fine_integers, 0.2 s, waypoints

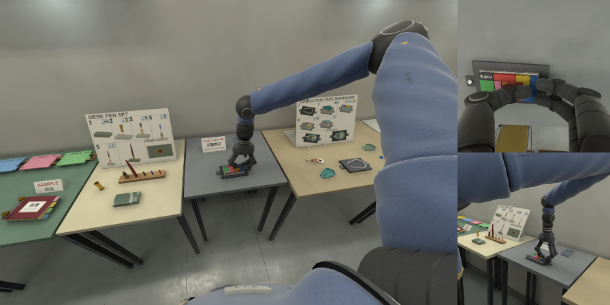R 672 -216 807, 0 0 -100, -5 -100 0, 5, tips 0 -15 158, 15 13 160, -15 12 161. Camera 137 -24 1444, 71 -16 -68, -22 -98 0
67179,-21638,80714,31406,-799,25,519,0,-1519,15847,1517,1260,16038,-1517,1241,16106

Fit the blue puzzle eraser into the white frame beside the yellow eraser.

67180,-21625,80708,31401,-808,25,739,0,-1670,15846,1517,1459,16041,-1517,1441,16106
